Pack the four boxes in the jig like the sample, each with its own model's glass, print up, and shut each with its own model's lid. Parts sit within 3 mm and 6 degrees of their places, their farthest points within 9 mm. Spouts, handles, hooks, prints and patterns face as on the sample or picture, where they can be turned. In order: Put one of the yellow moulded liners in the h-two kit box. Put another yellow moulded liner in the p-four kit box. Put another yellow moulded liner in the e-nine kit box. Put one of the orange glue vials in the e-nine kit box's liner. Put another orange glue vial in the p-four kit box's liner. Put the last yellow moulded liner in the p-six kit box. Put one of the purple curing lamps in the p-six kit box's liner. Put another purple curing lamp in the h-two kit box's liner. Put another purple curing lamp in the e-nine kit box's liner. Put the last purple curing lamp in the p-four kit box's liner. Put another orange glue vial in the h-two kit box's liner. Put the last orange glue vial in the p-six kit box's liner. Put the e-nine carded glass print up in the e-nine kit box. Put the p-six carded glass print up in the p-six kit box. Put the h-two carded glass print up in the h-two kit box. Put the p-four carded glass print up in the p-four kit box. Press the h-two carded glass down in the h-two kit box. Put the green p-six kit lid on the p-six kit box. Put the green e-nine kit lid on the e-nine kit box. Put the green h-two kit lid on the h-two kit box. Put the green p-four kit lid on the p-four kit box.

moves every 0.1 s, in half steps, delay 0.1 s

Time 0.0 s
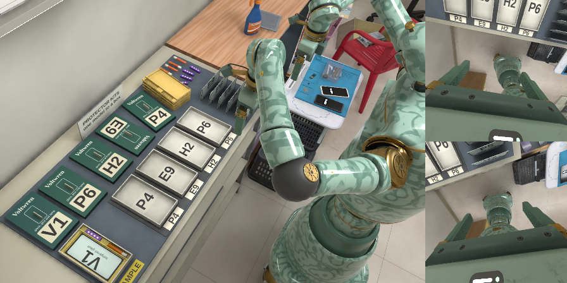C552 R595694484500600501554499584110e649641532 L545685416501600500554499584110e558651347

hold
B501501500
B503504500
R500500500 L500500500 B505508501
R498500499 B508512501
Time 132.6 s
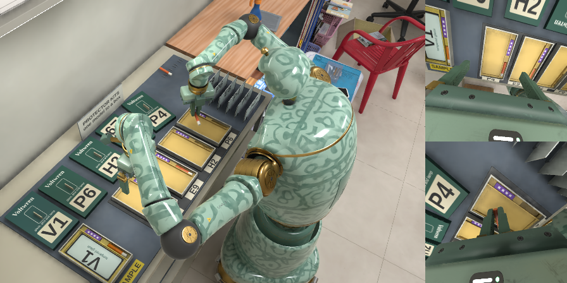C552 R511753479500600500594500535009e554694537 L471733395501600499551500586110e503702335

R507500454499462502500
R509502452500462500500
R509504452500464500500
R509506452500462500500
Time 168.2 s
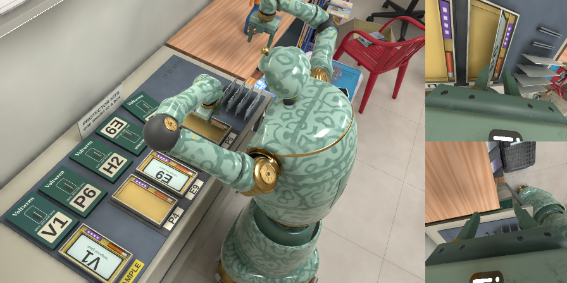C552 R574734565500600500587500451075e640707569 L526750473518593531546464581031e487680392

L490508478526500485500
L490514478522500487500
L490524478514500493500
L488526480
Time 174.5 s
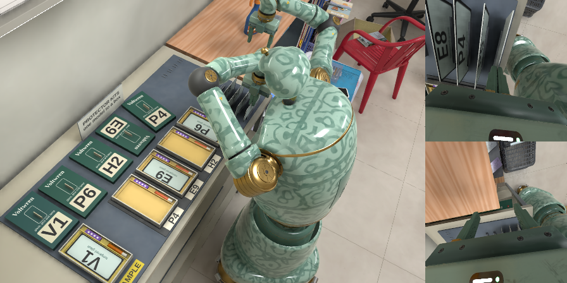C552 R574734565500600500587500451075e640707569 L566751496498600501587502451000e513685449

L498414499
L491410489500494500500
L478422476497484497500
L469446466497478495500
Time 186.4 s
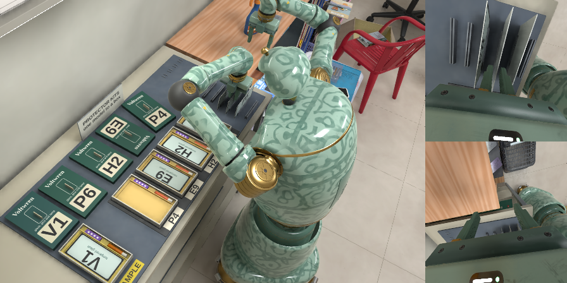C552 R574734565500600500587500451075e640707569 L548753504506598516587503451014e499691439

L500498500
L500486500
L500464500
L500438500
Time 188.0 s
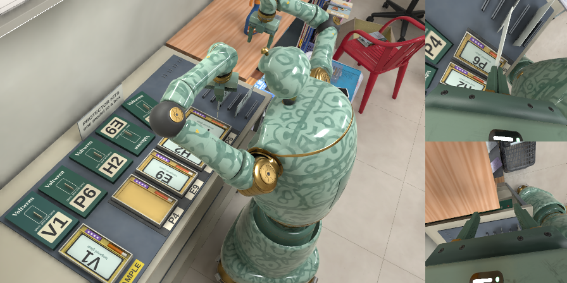C552 R574734565500600500587500451075e640707569 L530728473509598518599492490000e490676399

L453512419501468493500
L450514413501466493500
L450516411501466493500
L450518411502466491500
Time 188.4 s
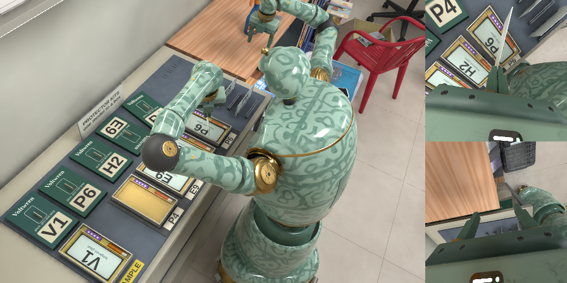C552 R574734565500600500587500451075e640707569 L519730455510597521598487514000e488681376

L447518411502466491500
L447516411501466493500
L448516409501466493500
L448518409501464493500
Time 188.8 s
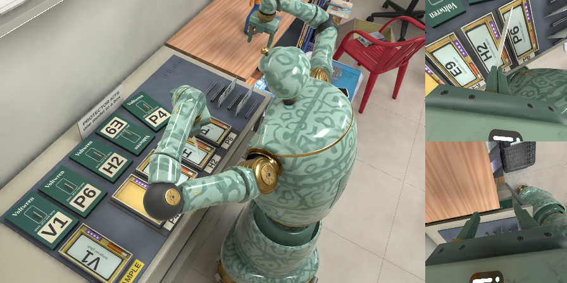C552 R574734565500600500587500451075e640707569 L508733436510596526590480538000e492693351

L447518411502464494500
L449518415501466493500
L452516418501468493500
L455514426501468493500
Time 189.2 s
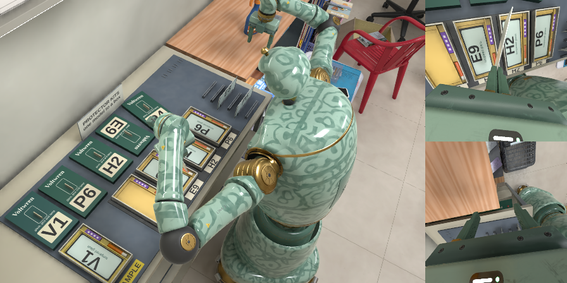C552 R574734565500600500587500451075e640707569 L496737417508595531576474559000e504709332

L462512434502470494500
L462514437501474496500
L459516431501476496500
L460516432503478497500
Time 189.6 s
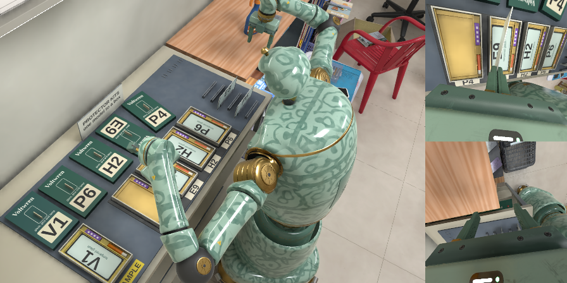C552 R574734565500600500587500451075e640707569 L487740402506593535560469573000e514720324

L467514443501482498500
L475512458500486500500
L484508473500490500500
L490504484500492500500
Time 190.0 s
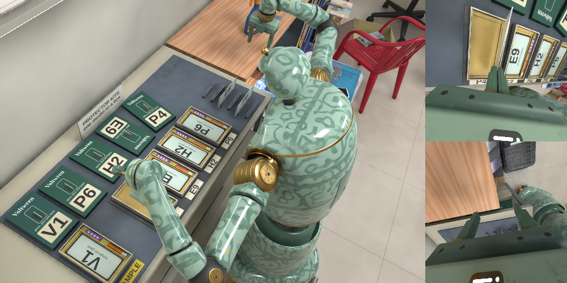C552 R574734565500600500587500451075e640707569 L480743390502593538549466580000e521725321

hold
hold
hold
hold
hold
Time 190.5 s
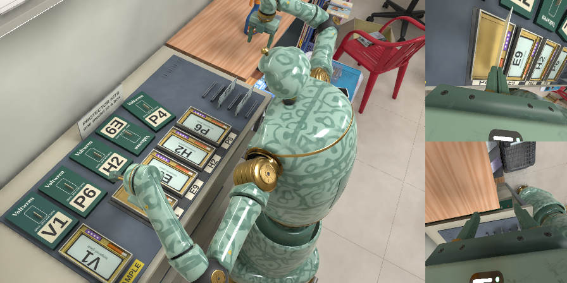C552 R574734565500600500587500451075e640707569 L478743388501593538546466582000e522726320

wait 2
L506506505
L512514507e506512500
L514516509e502514501
L512512507500502500500e503508500
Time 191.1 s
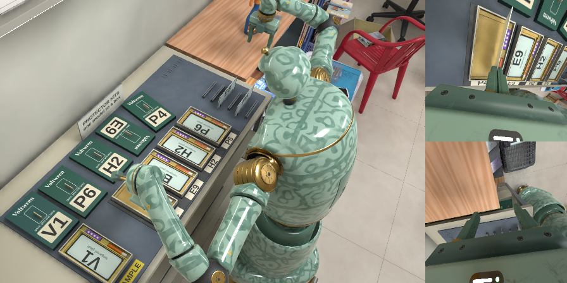C552 R574734565500600500587500451075e640707569 L480745389501593538546466582000e522727320

L508514506
L505514504
L505512504
L503508505
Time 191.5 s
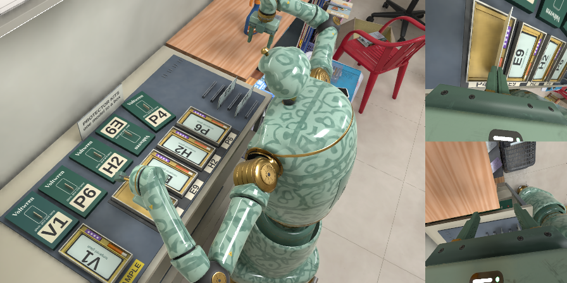C552 R574734565500600500587500451075e640707569 L481749390502593537547466582000e523728320

hold
hold
hold
L500500500500500500530
hold
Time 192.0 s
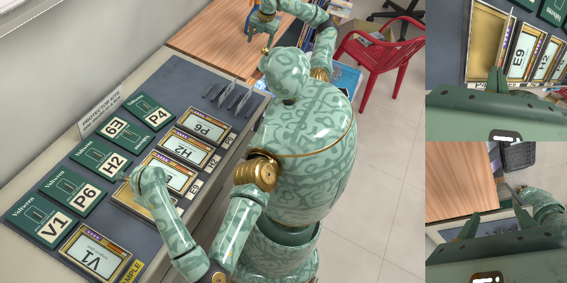C552 R574734565500600500587500451075e640707569 L482749391502593537547466582000e523728320

hold
L501498498
L500500497504502493500
L496502492505506478500
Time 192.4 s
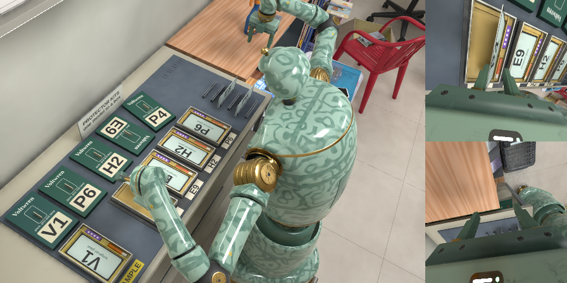C552 R574734565500600500587500451075e640707569 L482749391502593537547466582031e523728320

L493506486508508472500
L492508485512508471500
L491512482514506478500
L488520477514504486500
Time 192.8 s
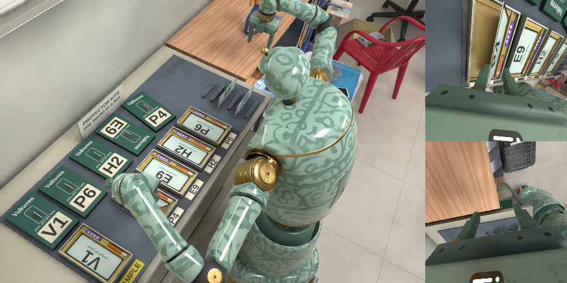C552 R574734565500600500587500451075e640707569 L480751389521588543543453577031e521726321

L489524475511502493500
L491526479504500498500
L491520482
L493512484
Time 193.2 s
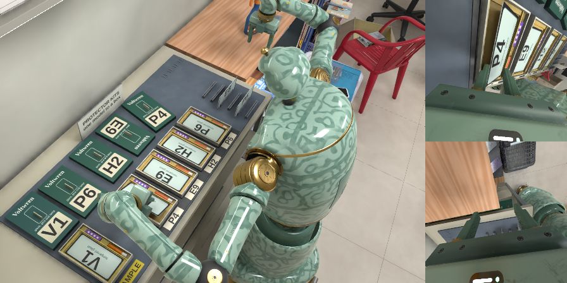C552 R574734565500600500587500451075e640707569 L478756384528583549541444572031e522727320

L493496486493500505500
L495478490481500510500
L502472507476500513500
L511478530477500512500
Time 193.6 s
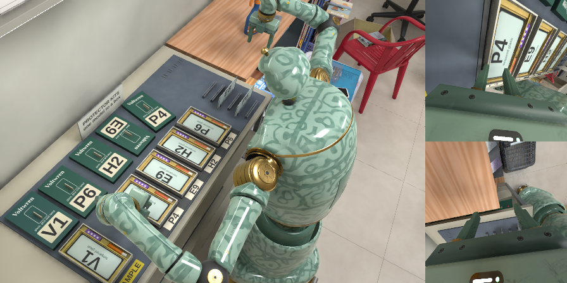C552 R574734565500600500587500451075e640707569 L476755381525587543543450575031e522726320

L523486553481500510470
L533494575484500510500
L539500588487500510500
L539502590488500508500
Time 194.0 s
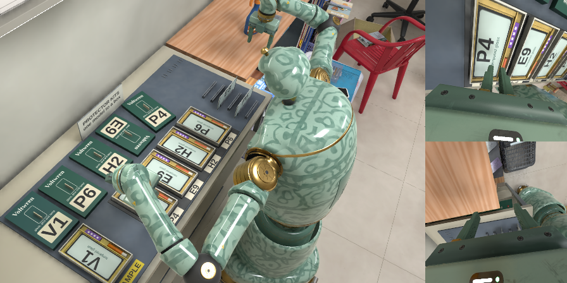C552 R574734565500600500587500451075e640707569 L480752392517594529547466582000e516722323

L539500590489500507500
Re498500499 L540500592489500507500e435446555
L540502592489500507500e434438570
L540500589488500508500e435432584
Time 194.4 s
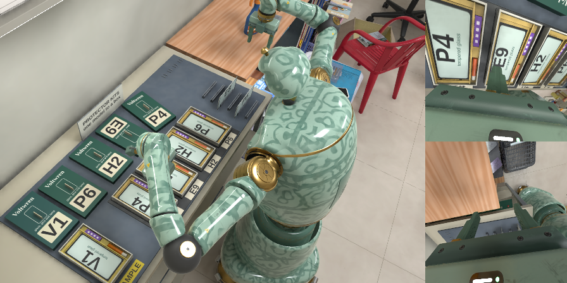C552 R574733565500600500587500451075e640707569 L489753412511597519548478585000e503712333

L539502590488500508500e435436599
L539502590488500508500e443436611
L539506588489500507500e453442618
L535510582490500505500e465456617
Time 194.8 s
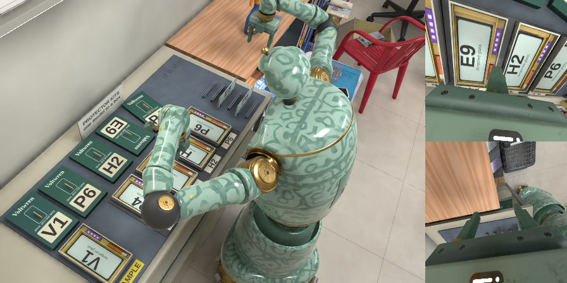C552 R574734565500600500587500451075e640707569 L498754432505599509549490586000e489698354

L532512571492500504500
L525510557495500503500
L518508541496500505500
L511506527
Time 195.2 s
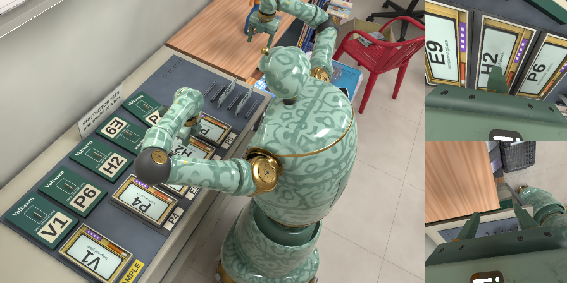C552 R574734565500600500587500451075e640707569 L505756447501600501550498587000e483690378

L506502515
L503500505500500500500
hold
hold
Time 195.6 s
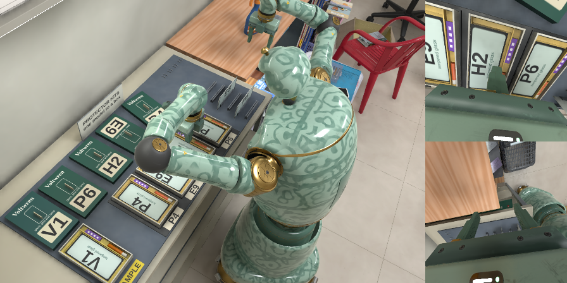C552 R574734565500600500587500451075e640707569 L506757451500600500550500587000e483688384

hold
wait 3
L500502500
L500506497
L500510497
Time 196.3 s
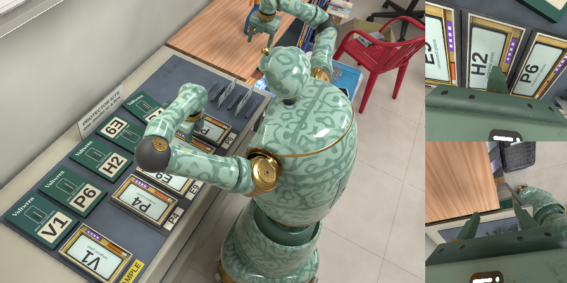C552 R574734565500600500587500451075e640707569 L506757451500600500550500587000e483689384

L500510497
L503510497
L503510497
L500510497
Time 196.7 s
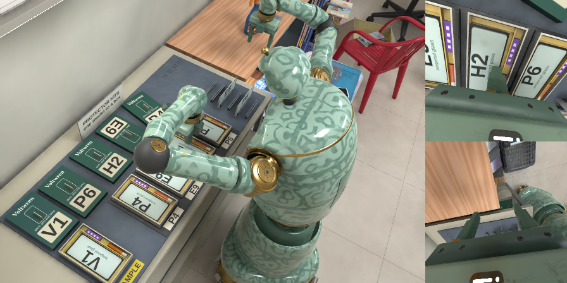C552 R574734565500600500587500451075e640707569 L506760451500600500550500587000e482690384

L500510497
L500510497
L500510497
L501510496
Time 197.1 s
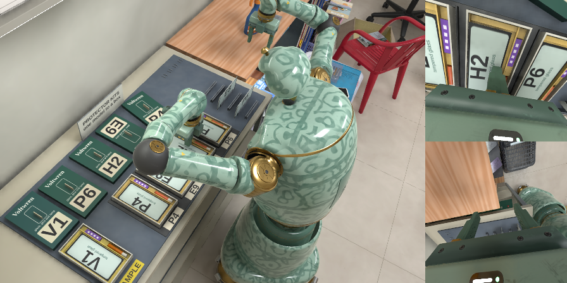C552 R574734565500600500587500451075e640707569 L506762450500600500550500587000e481692384

L501498498
hold
hold
hold
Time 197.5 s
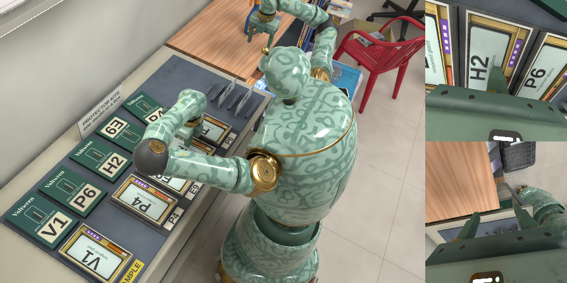C552 R574734565500600500587500451075e640707569 L506763450500600500550500587000e481692384

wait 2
L501500498
L503502500
L502504501
L503504503
L503506503
hold
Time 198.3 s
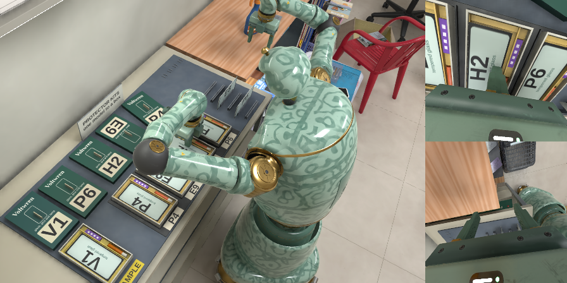C552 R574734565500600500587500451075e640707569 L506763450500600500550500587000e481692384

L502506501
L502506504
hold
L502506504
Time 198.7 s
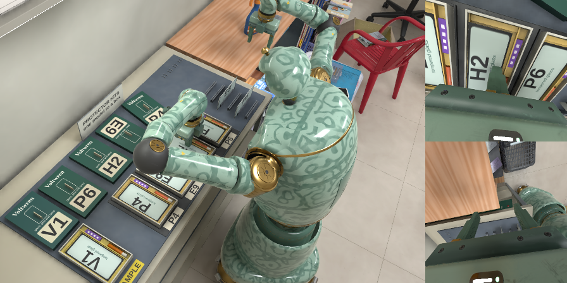C552 R574734565500600500587500451075e640707569 L506763450500600500550500587000e481692385

hold
hold
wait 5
L502506504
hold
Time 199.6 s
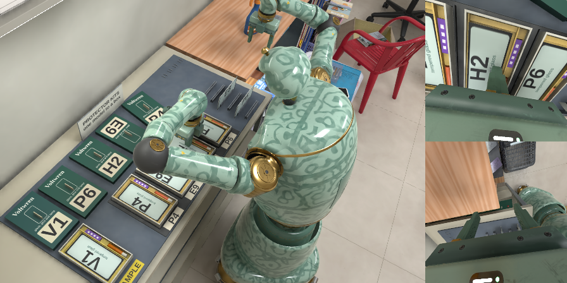C552 R574734565500600500587500451075e640707569 L507763451500600500550501587000e481692385

L503504503
L502502501
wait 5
L500492500
L502484501
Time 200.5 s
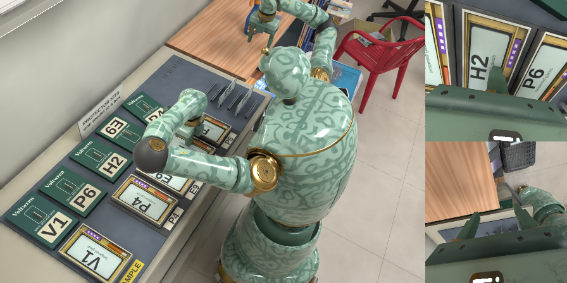C552 R574734565500600500587500451075e640707569 L507763451500600500550500587000e481692385

L502480501
L500478500
L495466496
L486456488500500500540
